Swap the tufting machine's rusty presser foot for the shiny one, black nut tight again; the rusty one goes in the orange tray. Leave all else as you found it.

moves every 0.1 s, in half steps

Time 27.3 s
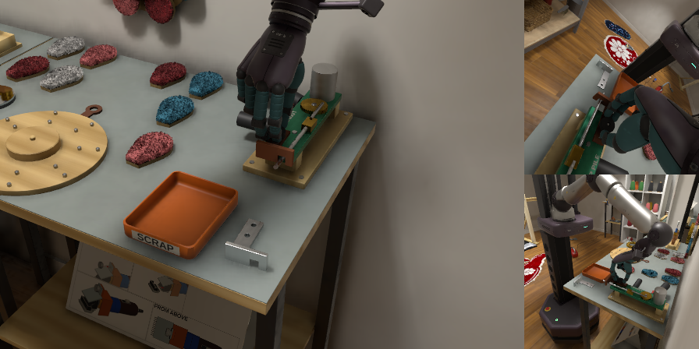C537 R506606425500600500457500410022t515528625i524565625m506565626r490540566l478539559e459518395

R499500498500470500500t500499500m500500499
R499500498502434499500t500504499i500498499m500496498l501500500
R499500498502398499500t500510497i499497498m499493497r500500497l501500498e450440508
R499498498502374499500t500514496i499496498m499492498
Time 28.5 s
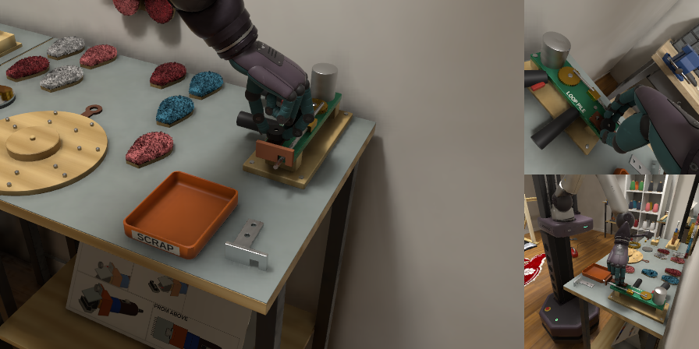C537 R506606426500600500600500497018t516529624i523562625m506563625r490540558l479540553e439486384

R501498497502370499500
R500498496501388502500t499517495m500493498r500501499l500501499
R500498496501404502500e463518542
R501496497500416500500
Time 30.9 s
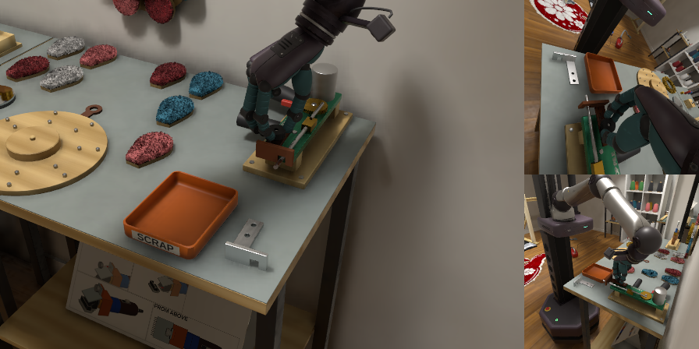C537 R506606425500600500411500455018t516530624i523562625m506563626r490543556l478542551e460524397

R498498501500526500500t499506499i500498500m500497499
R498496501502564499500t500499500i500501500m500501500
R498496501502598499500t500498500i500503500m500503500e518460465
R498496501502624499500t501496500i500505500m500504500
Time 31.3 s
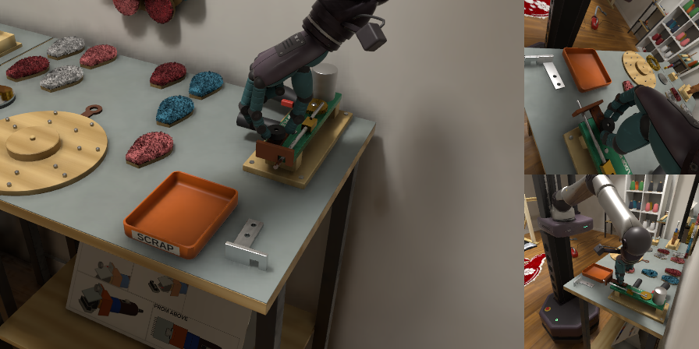C537 R506606425500600500400500491023t515527624i523565625m506566626r490543556l478542551e461521395

R498498501500634500500
R500496500500636500500t501498500
R499496498500636500500t500499500m500502500r500498504l501498503
R501496497502636499500i500501500r500499503l500499503
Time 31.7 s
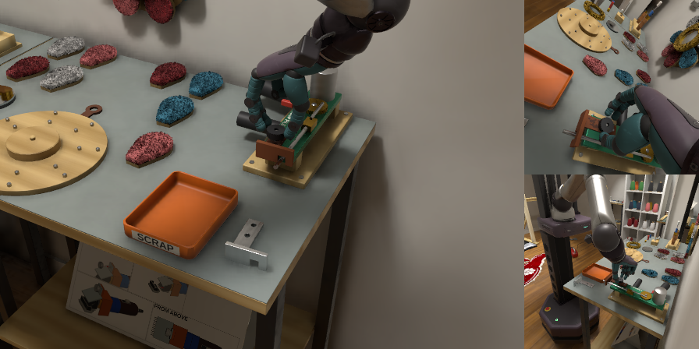C537 R506605426500600499424500565029t516525624i524568625m507569626r490542558l478541552e460508389

R499498498502636499500r500498507l501498506
R499498498502636499500r500500504l500499504e440422484
R498498497500636500500r500500504
R498498497500636500500r500500502l500500502
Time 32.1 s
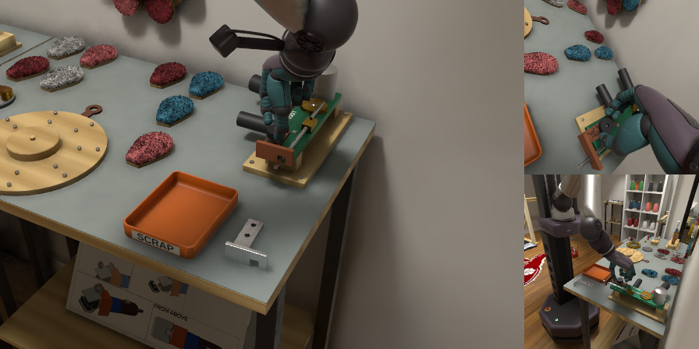C537 R506605426500600500494500600030t516524624i524568625m507570626r490541563l478540557e450495386

R498498497500634500500r500500502
R499500498500634500500i500501500l501500502
R499500498499628498500r500499501
R498500497499602498500r500499501
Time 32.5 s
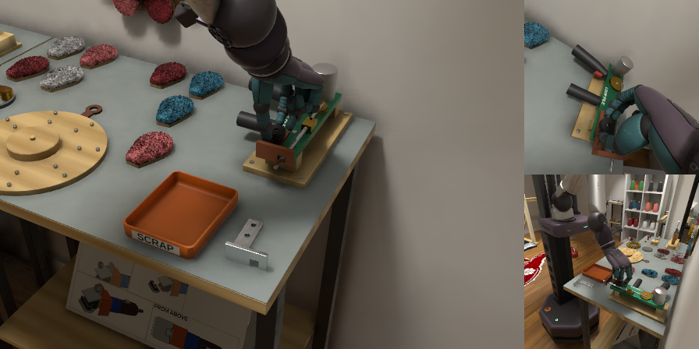C537 R506605425499600500566500575030t516524624i524569625m507570626r490541565l479539559e437487387

R499498498499568498500r500499501
R500498500499544498500
R500500500499534498500
R500502500500532500500e536484460
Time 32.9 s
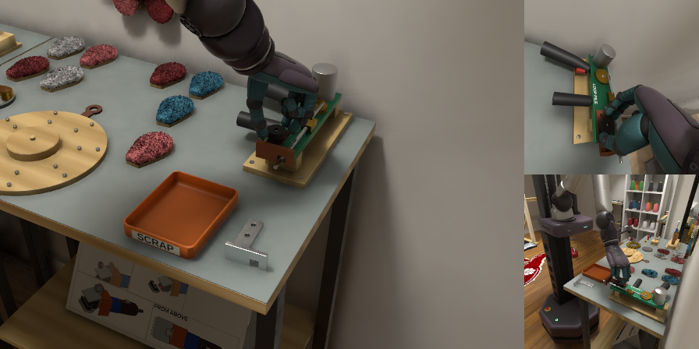C537 R506605425500600500585500553030t516524624i524569625m507570626r490540566l479540559e432486387

R500498500500530500500e559478437
R502494499500532500500e559480439
R502494499500532500500
R500498500500556500500
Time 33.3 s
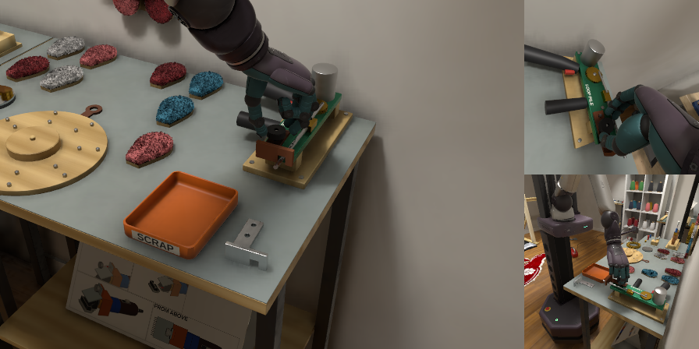C537 R506605425500600500593500536030t516524624i524569625m507570626r490540566l479540559e440483379

R500500500500588500500e506516517
R499500498500618500500
R496500498498630501500
R496500498498636501500e515556554
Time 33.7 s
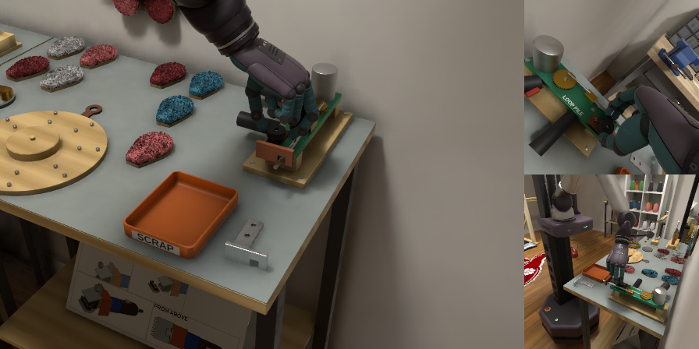C537 R507605425500600501596500471030t515524624i524569625m507570626r490540566l479540559e441486383

R496500498498636501500
R496500498498636501500
R499500498498636501500
R499500498500636500500e554594537
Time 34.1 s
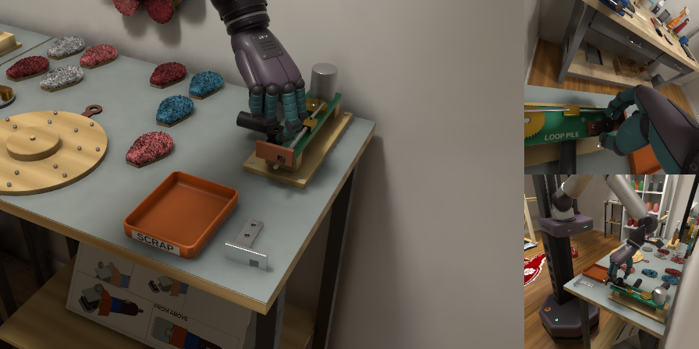C537 R506605425500600500546500411030t515524624i524569625m507570626r490540566l479540559e445498392

R501500497500636500500
R502500496500636500500
R502500496501634502500
R503500498501604502500
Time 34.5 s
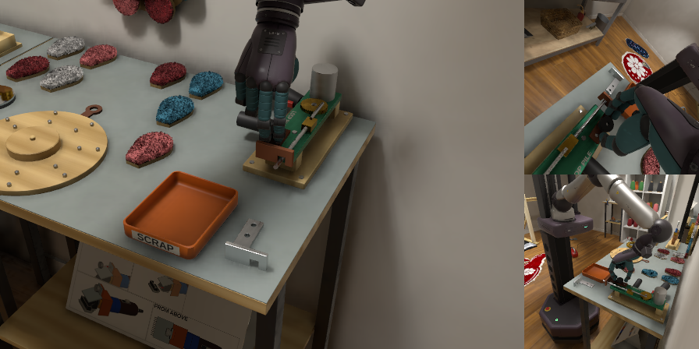C537 R506605426500600500470500405030t515524624i524569625m507570626r490540566l479540559e455513395

R502500496500562500500
R502500496500524500500
hold
hold
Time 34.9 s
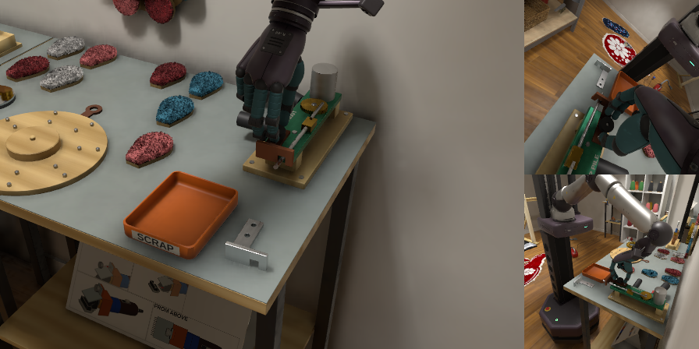C537 R506605425500600500454500411030t515524624i524569625m507570626r490540566l479540559e459518395

hold
R501500497500496500500t500505500i500497500m500494499
R501500497500492500500
R499500498500484500500i500497500m500494499
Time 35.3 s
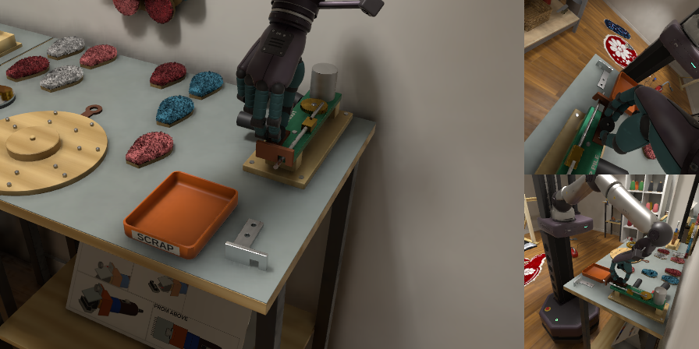C537 R506606425500600500456500410023t516528624i524567625m507565625r490540566l479540559e459518395

R499500498500474500500t499504500i500496500m500498500
R499500498500440500500t499499500m500501500
R501498497500406500500i500496500m500501500e456444504
R499498498500378500500t499501500i500501500m500499500
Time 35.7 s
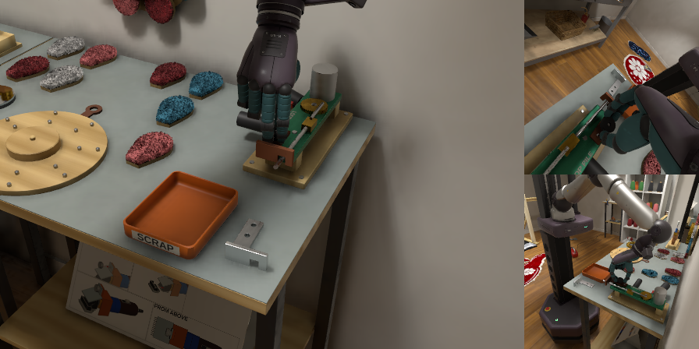C537 R506606425500600500491500400023t515527625i524564625m507566625r490540566l479540559e455513396

R499496498501368497500t500508498i500498499m500496499r500500499
R497498499501364497500t501515496i499495498m499493497r500500497l500500497
R497496499499364498500t501518494i499493498m499491496e449412464
R499496498499362498500t500516495r500500497l501500497
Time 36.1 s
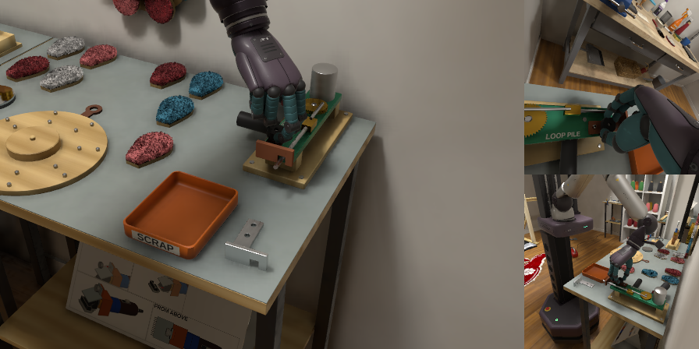C537 R506606426500600500564500423018t517531624i523563624m506564625r490540563l479540557e445498393

R501496497500364500500m500492497r500500497l501501498
R500496496500364500500l501501498
R501496497502364499500t499515495r500500497l500500498
R501496497502364499500t498516495l500500498e494456449
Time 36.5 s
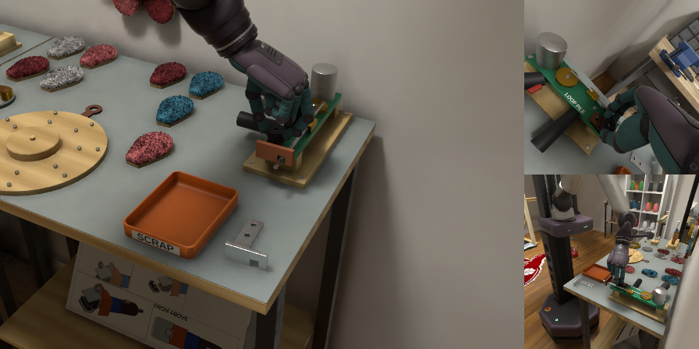C537 R506606426500600500600500493018t517530624i523562624m506563625r490540560l479540554e440487384

R501496497502368499500r500501497l500500498
R500498496500390500500e474492507
R498498494501416502500r500501498l500501498e449512546
R500496496500438500500
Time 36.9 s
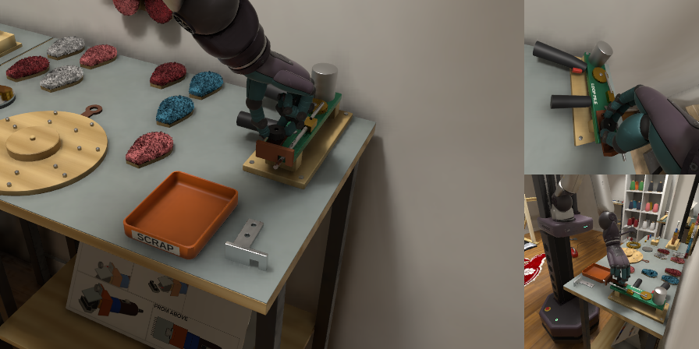C537 R506606425500600500585501552018t516530624i523562624m506564625r490541557l478541552e437484383

R501496497502446499500
R503496498502444499500t498515495r499501499l500501499
R503496498502422499500
R503496498500396500500
